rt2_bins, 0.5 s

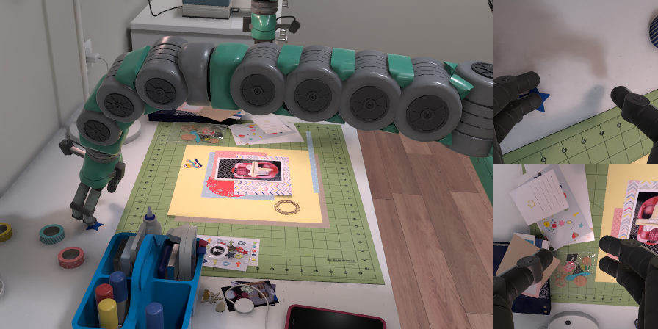R 639 -349 925, 1 -4 -100, -18 98 -4, 45, tips 0 -31 146, 12 30 146, -12 31 147. L 905 34 778, 24 -29 -93, -25 -94 22, 67, tips 0 43 143, 12 -42 144, -12 -41 143. Camera 529 900 1377, 9 -87 -49, -99 -13 4

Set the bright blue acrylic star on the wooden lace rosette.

0 128 128 128 128 128 128 163 128 128 128 128 128 128 128 128 128 122 132 127 130 136 127 118 128 128 128 128 128 128 128 127 129
